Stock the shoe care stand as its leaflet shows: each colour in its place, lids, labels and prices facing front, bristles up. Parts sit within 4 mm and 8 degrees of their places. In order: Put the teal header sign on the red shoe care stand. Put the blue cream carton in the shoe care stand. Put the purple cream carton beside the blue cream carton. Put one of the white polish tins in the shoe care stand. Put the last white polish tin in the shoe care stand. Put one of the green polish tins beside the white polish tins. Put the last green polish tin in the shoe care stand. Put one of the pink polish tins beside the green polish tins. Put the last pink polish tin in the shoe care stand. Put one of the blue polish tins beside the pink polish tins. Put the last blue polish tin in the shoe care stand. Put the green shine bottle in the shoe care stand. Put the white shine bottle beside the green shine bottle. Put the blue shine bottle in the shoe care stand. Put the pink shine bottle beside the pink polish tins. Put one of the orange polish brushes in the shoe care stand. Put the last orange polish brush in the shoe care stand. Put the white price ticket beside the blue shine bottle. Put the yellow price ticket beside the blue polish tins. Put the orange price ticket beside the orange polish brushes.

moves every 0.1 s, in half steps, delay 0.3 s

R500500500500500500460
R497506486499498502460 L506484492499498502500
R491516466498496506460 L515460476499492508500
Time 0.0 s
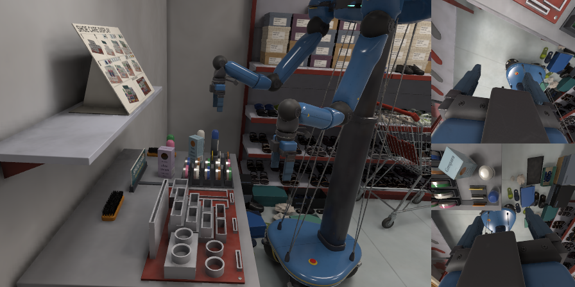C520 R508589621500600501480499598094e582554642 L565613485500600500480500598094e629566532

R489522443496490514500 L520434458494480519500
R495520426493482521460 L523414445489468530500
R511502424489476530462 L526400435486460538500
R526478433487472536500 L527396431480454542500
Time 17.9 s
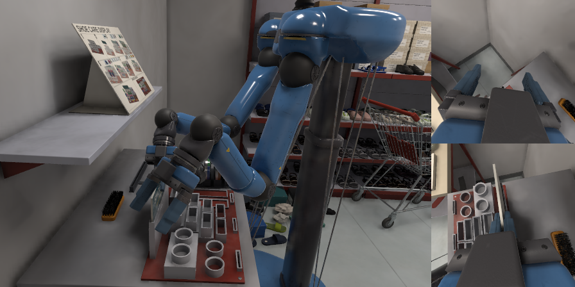C520 R464609439500575434400500499009e518586532 L468593380450573454432500573094e539605447

hold
R502488498
R500470498
R500454500
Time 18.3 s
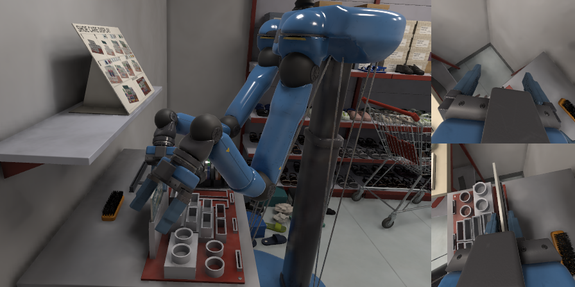C520 R464610439500575434400500499024e518586533 L468593380450573454432500573094e539605447

R500444502
R500446508504510499500
R501458525508528500500
R504470548511542498540
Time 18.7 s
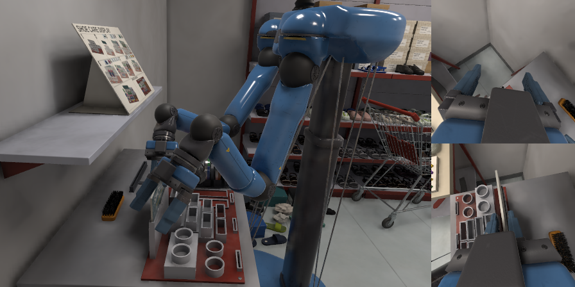C520 R464602439500575434400500500024e517584531 L468593380450573454432500573094e539605447

R509474577515552497540
R511482598515554495540
R512496611513552495540
R512510613511546494529
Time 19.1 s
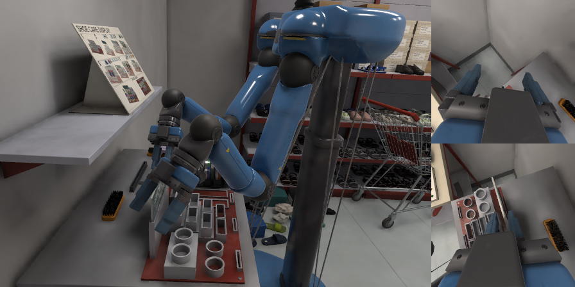C520 R464594444488579439402500519024e519586532 L468593380450573454432500573094e539605447

R512522613509540494500
R512534611509534494500
R511542606507528493500
R512548600505522495500
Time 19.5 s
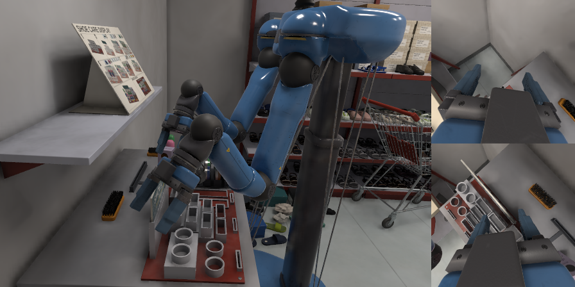C520 R467593471469585457419500558072e528597541 L468593380450573454432500573094e539605447

R511554596505516497500
R508550579505512497500
R504538558503508496500
R503524533502504498500
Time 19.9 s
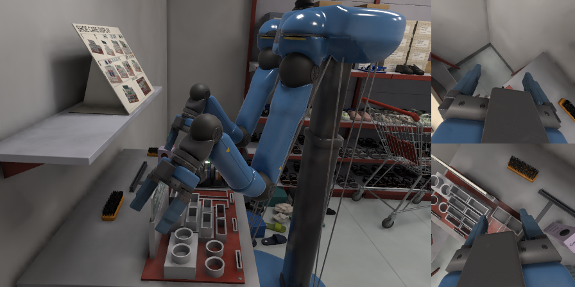C520 R469603494465588467432500573072e537605555 L468593380450573454432500573094e539605447

R502510513
hold
R500500500
hold
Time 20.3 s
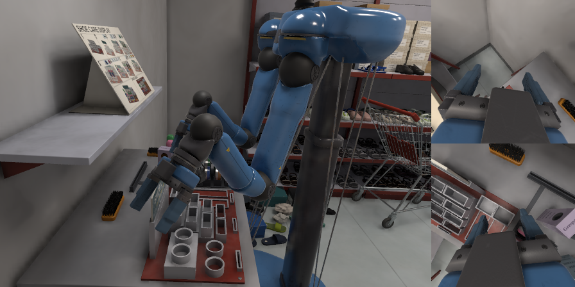C520 R470610505465589470436500577072e541607560 L468593380450573454432500573094e539605447

hold
hold
hold
R500492500e502494500 L500492500e500494500
R500482500e502482500 L500482500e500482500
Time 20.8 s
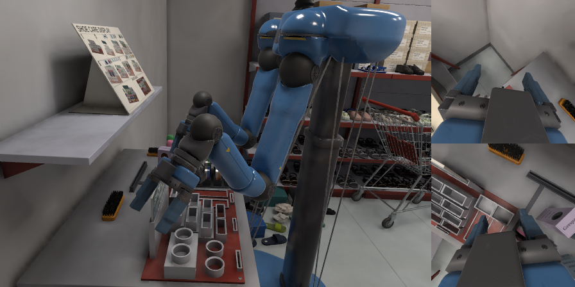C520 R470610505465589471436500577072e541607561 L468593380450573454432500573094e539605447

R500470500e502470500 L500470500e500470500
R502458500e500462500 L502458500e498462500
R502448500e496458497 L502448500e495456495
R500452500e496458497 L500452500e496458497
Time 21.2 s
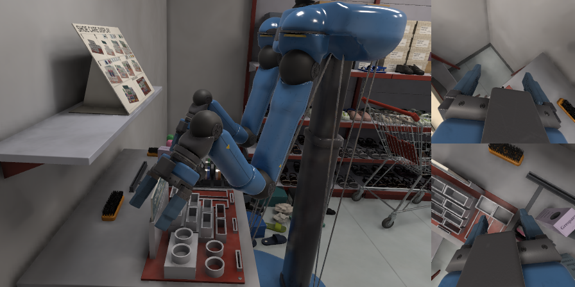C520 R470606505465589471436500577072e541603560 L468589380450573454432500573094e539601447

R500454500e498460500 L500456500e498458498
R500458500e500460500 L500458500e498460500
R500462500e502462500 L500460500e500460500
R500462500e502462500 L500462500e502460500
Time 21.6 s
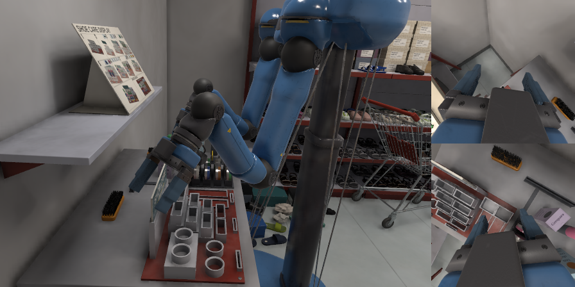C520 R470595505465589471436500577072e540594560 L468578380450573454432500573094e539592446

R500460500e502460500 L500460500e502460500
R500460500e502460500 L500460500e502460500
R500458500e502460500 L500458500e500460500
R500458500e500460500 L502458500e500460500
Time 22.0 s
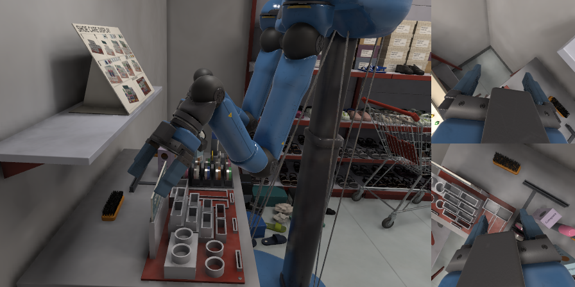C520 R470587505465589471436500577072e540587560 L468571380450573454432500573094e539585446

R500460500e502460500 L502460500e500460500
R500462500e502462502 L500462500e502460502
R502462500e504460503 L500462500e502460502
R502466500e505462505 L500466502e503462505
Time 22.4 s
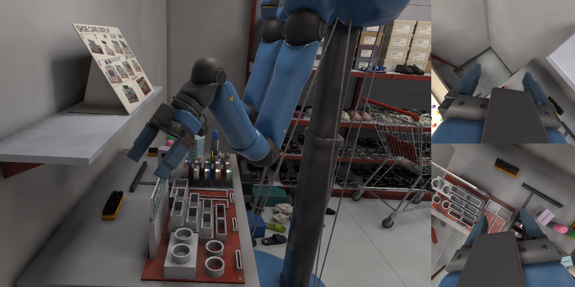C520 R470577505465589471436500577072e540576560 L468560380450573454432500573094e539574446

R500476500e507470506 L500476502e505470505
hold
hold
hold
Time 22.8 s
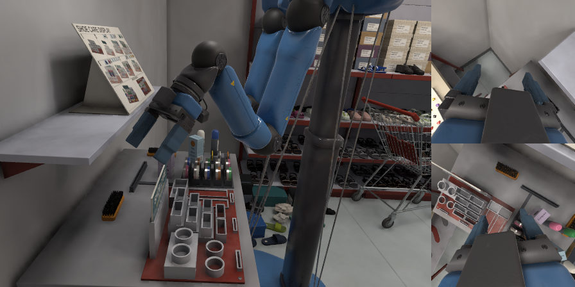C520 R470570505465589471436500577072e541569560 L468554380450573454432500573094e539567446

hold
hold
R505510526500508498500
R512522553503520496500 L502498500
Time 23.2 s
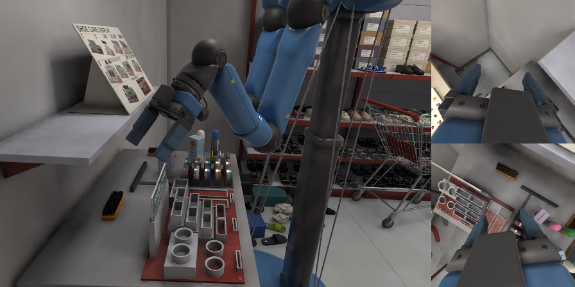C520 R470570505465589471436500577072e541567561 L468553380450573454432500573094e539565447

R515536579506534493500
R517548595507544487500
R518554604505552485500
R520556604506556483500
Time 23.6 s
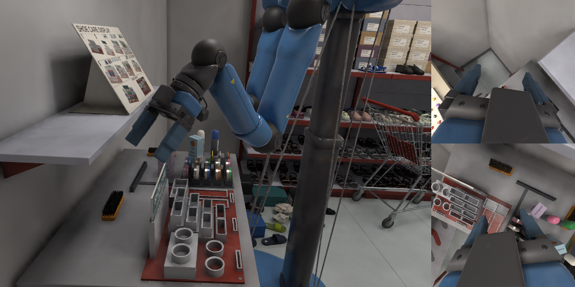C520 R472574513464590476444500583072e544569564 L468553380450573454432500573094e539565447

R520556602504558482500
R520558600502558480500
R520558600500558480500
R520556600498558479500
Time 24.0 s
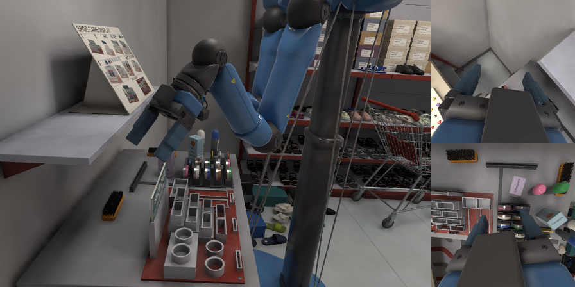C520 R476588539470595495488501599072e556571573 L468553380450573454432500573094e539565447

R520554600496558481500
R516552599496558481500
R513548597494556480500
R510542592493550484500
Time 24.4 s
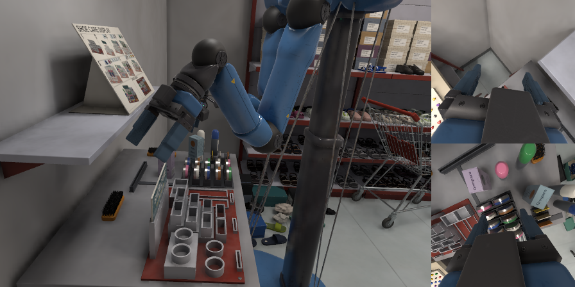C520 R480599558484599503527502596072e561571576 L468553380450573454432500573094e539565447

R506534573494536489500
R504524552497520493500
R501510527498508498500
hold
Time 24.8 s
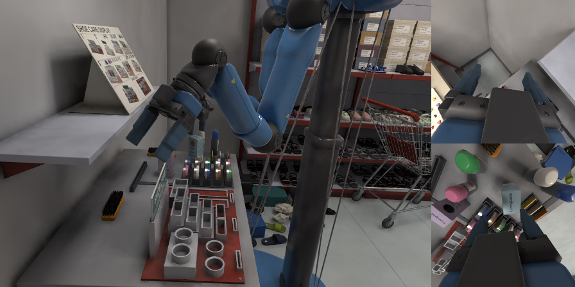C520 R483610581499600501565500576072e562571577 L468553380450573454432500573094e539565447

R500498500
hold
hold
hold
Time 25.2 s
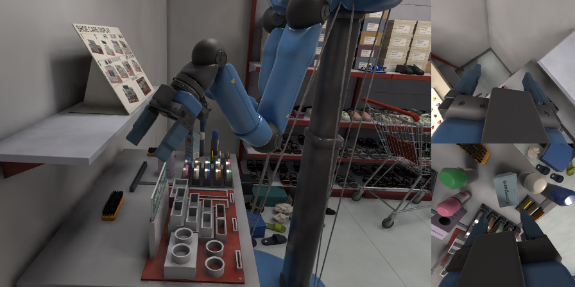C520 R484612584500600500568500574072e561571577 L468553380450573454432500573094e539565447

R504490519502490502512
R511482537501476504500
R511482545503462507500
R511484547505450507500
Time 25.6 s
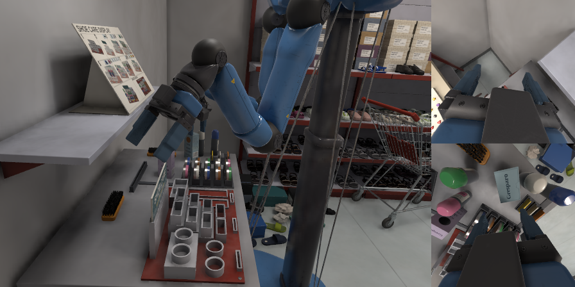C520 R484611586499600500565500576072e562571577 L468553380450573454432500573094e539565447

R507486544505442505500
R503492535505440503500
R499496526506440501500
R498500522506440501500
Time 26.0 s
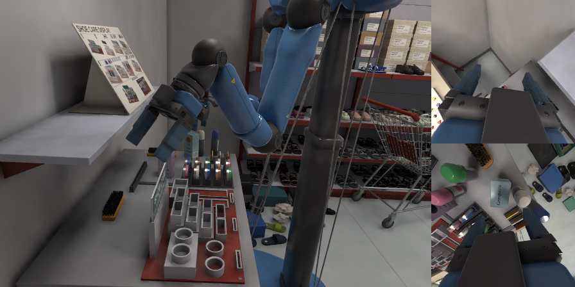C520 R486608595495600501539501592084e564571576 L468553380450573454432500573094e539565447

R495502515504440499500
R494504509505440497500
R491506504503440496500
R486508499501442494500
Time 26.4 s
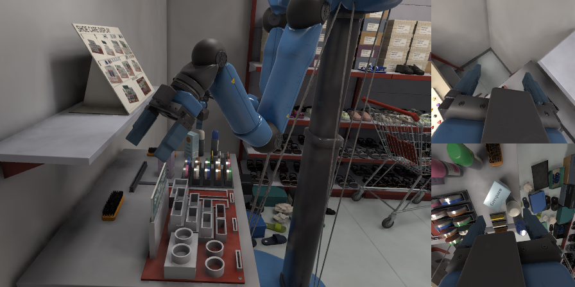C520 R486607601494600502488498599084e563571577 L468553380450573454432500573094e539565447

R479510492501444494500
R472512486501446494500
R470514486501458496500
R472514486498472498500
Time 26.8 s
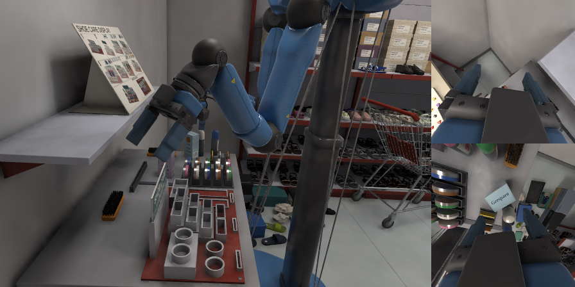C520 R482609601497600501446498584084e558571578 L468553380450573454432500573094e539565447

R484508491498486498500
R496502497500496500500
R502500500
hold
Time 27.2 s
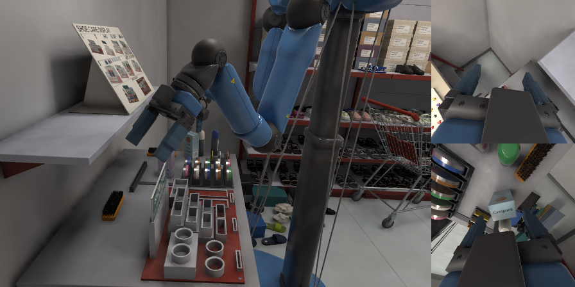C520 R477612598500600500428500569084e554571579 L468553380450573454432500573094e539565447

R502502500500500500500
R500520500500498500500
R500540500500494500500
R500550500
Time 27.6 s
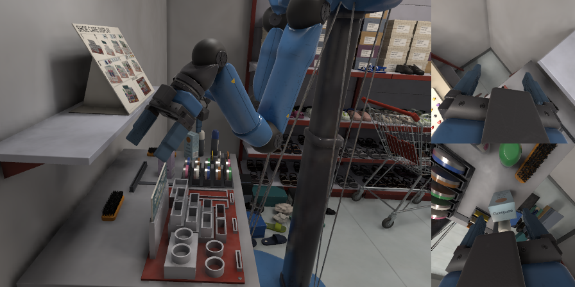C520 R477612598500600500427500569084e553571579 L468553380450573454432500573094e539565447

R500552500
R500544500
R500532500500500500478
R500516500
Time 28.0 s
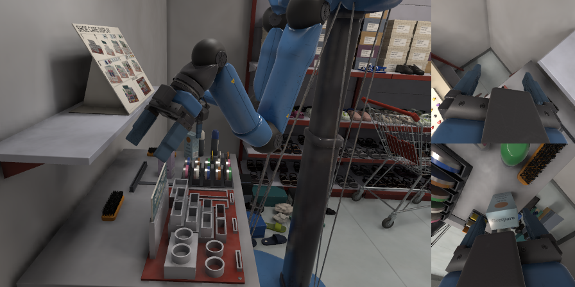C520 R477621598500600500425500567084e554571579 L468553380450573454432500573094e539565447

hold
hold
hold
hold
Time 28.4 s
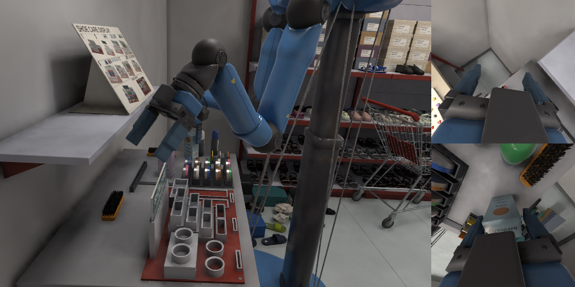C520 R477627598500600500425500566084e555571579 L468553380450573454432500573094e539565447

hold
hold
R500496500
R500484500
R501470496
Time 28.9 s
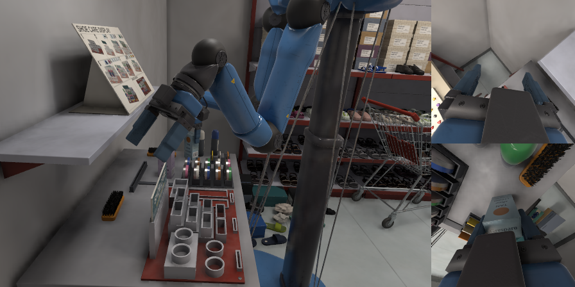C520 R477627598500600500425500566065e555571579 L468553380450573454432500573094e539565447

R502456482500504502500
R502444462501508504500
R501438435500514508500
R502436411498520510500
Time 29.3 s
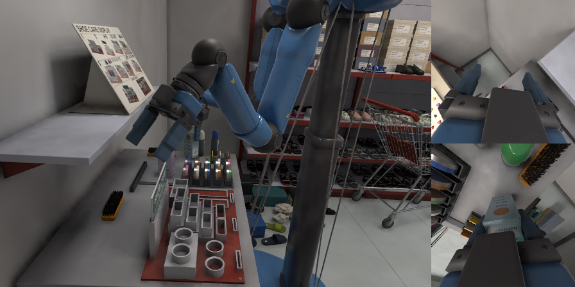C520 R477621596499600500426499568065e555571578 L468553380450573454432500573094e539565447

R503440396496524509500
R504446391494526509500
R505456387490532510500
R506464383486536507500
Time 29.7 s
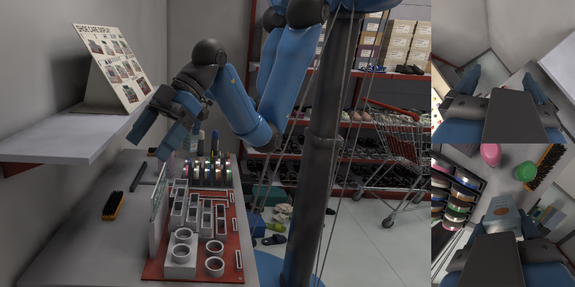C520 R477609581493600501435495576065e558571577 L468553380450573454432500573094e539565447

R506476379485542503500
R505486376485546501500
R501496376487542495500
R497504377490538490500
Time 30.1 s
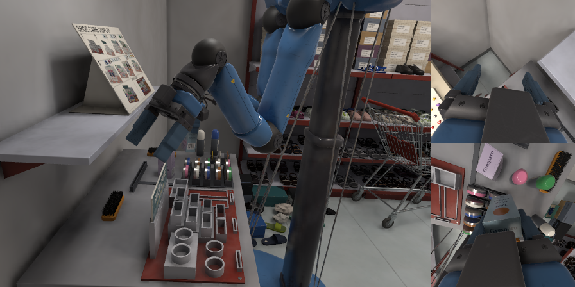C520 R478599555486599497457496590065e559571576 L468553380450573454432500573094e539565447

R490506378494532489500
R486506377498524489500
R486506379500516490500
R486508381502512490500
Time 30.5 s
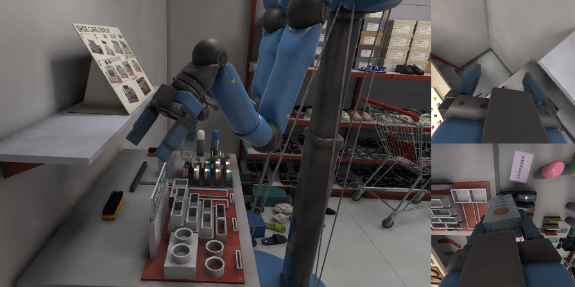C520 R478599525489599494490504599065e548570568 L468553380450573454432500573094e539565447

R483514382504506491500
R484522389504502491500
R489534414504500493500
R493544443
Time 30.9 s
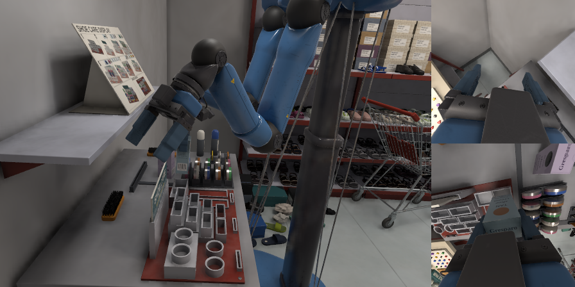C520 R475601498496600498499502600065e535563552 L468553380450573454432500573094e539565447

R495544473500500498500
R497536493
R498520502
hold
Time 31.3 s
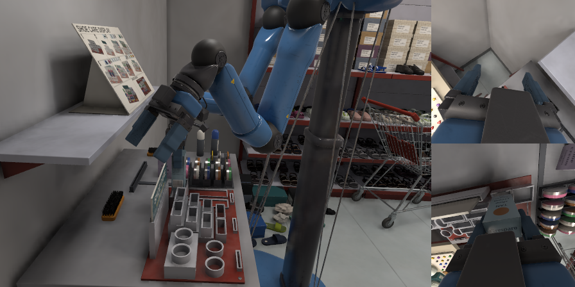C520 R473609485500600500500500600065e529558543 L468553380450573454432500573094e539565447

hold
R500500500
hold
hold
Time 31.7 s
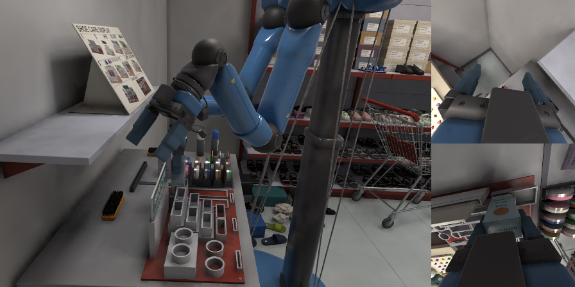C520 R473613485500600500500500600065e529557542 L468553380450573454432500573094e539565447

R502502502500500502500
R502506502
R502510500
R502516500
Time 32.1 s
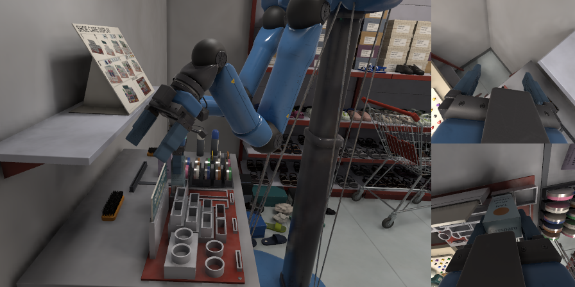C520 R473613485499600500500500600065e529558543 L468553380450573454432500573094e539565447

R500520500
R500520500
R500518500
R500514500
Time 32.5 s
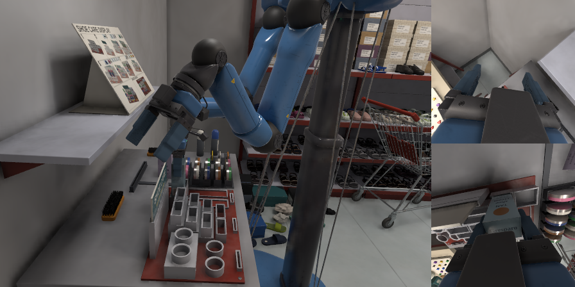C520 R473617485499600500499500600065e529558543 L468553380450573454432500573094e539565447

R500508500
hold
hold
hold
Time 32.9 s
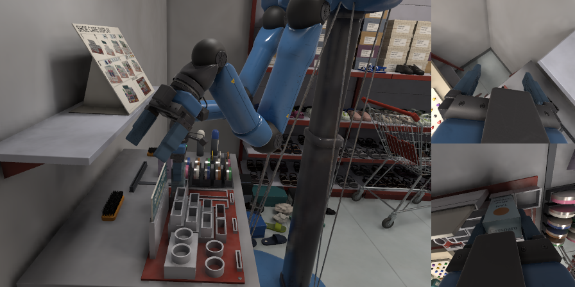C520 R473620485499600500500500600065e529558542 L468553380450573454432500573094e539565447

R500502502500500500510
R500502502500500500507
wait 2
R500502500
hold
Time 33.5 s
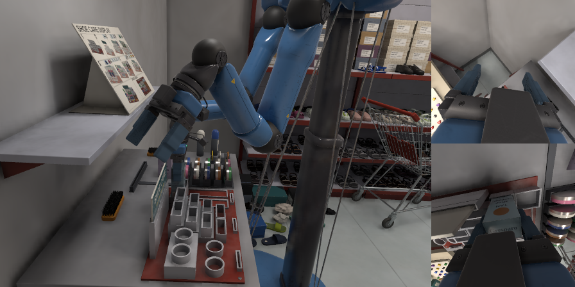C520 R473620485499600500500500600070e529558542 L468553380450573454432500573094e539565447

R500496500
R502480500
R502464500
R500452500
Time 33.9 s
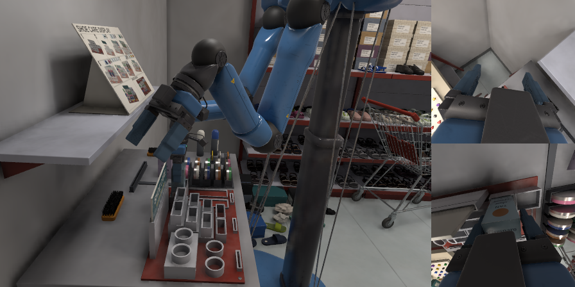C520 R473620485499600500500500600072e529558542 L468553380450573454432500573094e539565447

R499444504
R498440518500502500500
R496440540498506502500
R484454568498510502500
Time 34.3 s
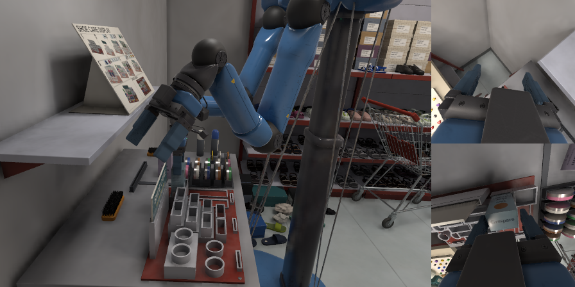C520 R473612485499600500500500600072e529558543 L468553380450573454432500573094e539565447

R471472594500512500500
R462496607500514498500
R457514610502516498500
R457526610502514498500
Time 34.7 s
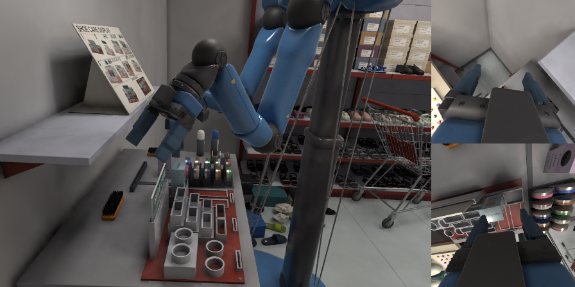C520 R470600496498600499505501600072e530560547 L468553380450573454432500573094e539565447

R460530608502512498500
R464534605502508500500
R467536599502506500500
R471532580
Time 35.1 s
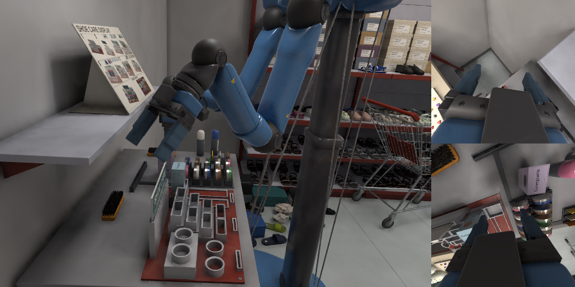C520 R460604524500600499517501599072e530564560 L468553380450573454432500573094e539565447

R478524557
R490512529
R496502507
hold
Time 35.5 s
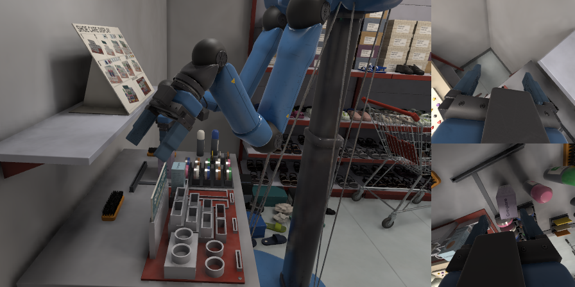C520 R454611540500600500520500598072e530564565 L468553380450573454432500573094e539565447

hold
hold
hold
R500522498
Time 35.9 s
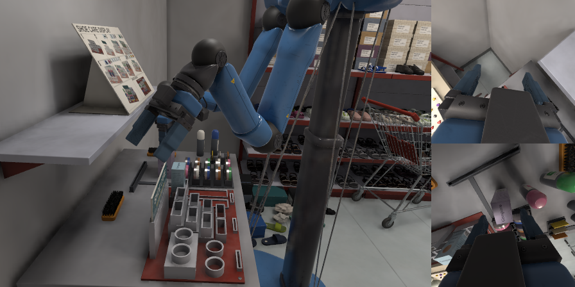C520 R453612543500600500520500598072e529564566 L468553380450573454432500573094e539565447

R500548498
R502560498
R500562500
R500552500
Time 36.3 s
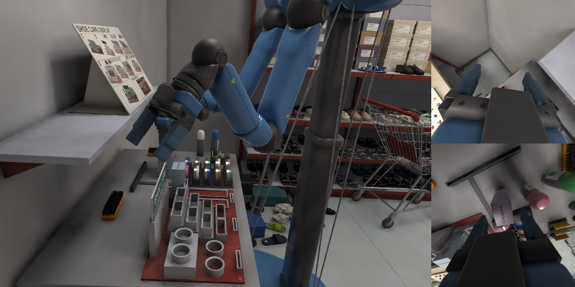C520 R453615543500600500520500598072e530564566 L468553380450573454432500573094e539565447

R500536500500500500473
R502520500
hold
hold
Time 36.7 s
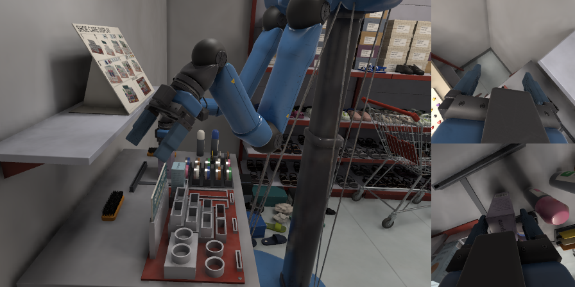C520 R453629542500600500520500598072e530564566 L468553380450573454432500573094e539565447

R500498500
hold
R500496500
R500484500
